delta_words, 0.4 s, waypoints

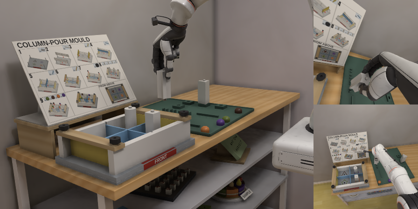R 24 207 1385, 0 100 1, -42 -1 91, 29, tips 22 41 176, 34 95 178, 9 88 178, -15 61 80, -31 59 73. Base. Camera 426, -1 23 97, 100 4 0

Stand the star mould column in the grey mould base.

R left 51 up 28 near 140 ccw 10 close 15t501520494i498490497m500491496r500500500l501500500 B500500500
